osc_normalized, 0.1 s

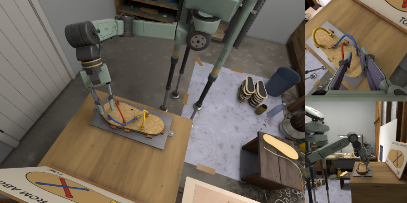R 749 -120 940, 28 43 -85, 80 -59 -4, 24. Camera 935 167 1438, -50 -27 -82, -54 84 5

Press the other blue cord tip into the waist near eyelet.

[-0.017, 0.030, 0.071, -0.016, 0.100, -0.140, 0.61]
